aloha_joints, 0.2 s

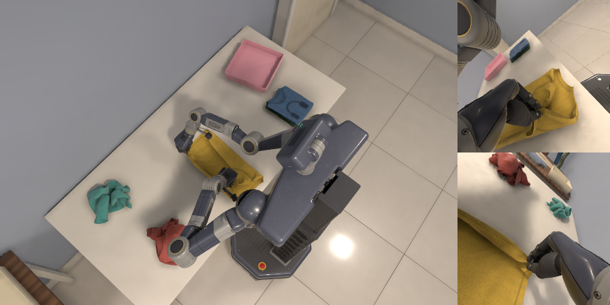R joints -29 61 41 27 1 -75 -83, 585 90 46, 0 0 -100, 5 100 0, 0, tips 15 37 125, 21 50 125, 4 49 126, -12 47 121, -28 49 109. L joints 66 74 -118 124 80 -41 -30, 286 89 106, 0 -4 -100, -8 100 -4, 0, tips 14 -36 125, 22 -49 125, 4 -48 126, -13 -47 122, -28 -49 109. Torso joints 601. Base. Camera -60 551 1747, 25 -32 -91, -75 -66 2
[1.152, 1.297, -2.066, 2.163, 1.391, -0.719, -0.532, 0.00, 0.014, -0.036, 0.125, 0.022, -0.049, 0.125, 0.004, -0.048, 0.126, -0.013, -0.047, 0.122, -0.028, -0.049, 0.109, -0.509, 1.060, 0.721, 0.466, 0.026, -1.301, -1.452, 0.00, 0.015, 0.037, 0.125, 0.021, 0.050, 0.125, 0.004, 0.049, 0.126, -0.012, 0.047, 0.121, -0.028, 0.049, 0.109, 0.601, 0.000, 0.000, 0.000]

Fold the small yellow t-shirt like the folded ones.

[1.050, 1.244, -2.058, 2.147, 1.262, -0.733, -0.391, 0.00, 0.016, -0.050, 0.121, 0.020, -0.042, 0.122, 0.004, -0.045, 0.124, -0.013, -0.047, 0.122, -0.028, -0.049, 0.109, -0.489, 1.065, 0.716, 0.447, 0.029, -1.313, -1.484, 0.00, 0.016, 0.051, 0.120, 0.020, 0.041, 0.122, 0.005, 0.044, 0.124, -0.012, 0.047, 0.121, -0.028, 0.049, 0.109, 0.601, 0.000, 0.000, 0.000]
